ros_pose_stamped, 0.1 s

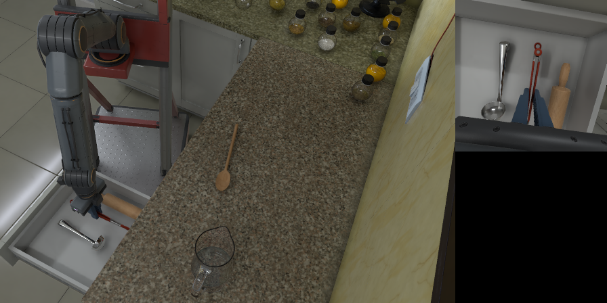R 593 25 614, -1 0 -100, -93 37 0, 11. Camera 1206 435 1956, -58 3 -82, -6 99 8
pose: {position: {x: 0.5929, y: 0.0249, z: 0.6138}, orientation: {x: 0.562, y: -0.827, z: 0.000, w: 0.004}}
gripper: {position: 0.0114}

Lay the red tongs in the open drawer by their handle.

pose: {position: {x: 0.5929, y: 0.0249, z: 0.5907}, orientation: {x: 0.561, y: -0.828, z: 0.000, w: 0.002}}
gripper: {position: 0.0057}
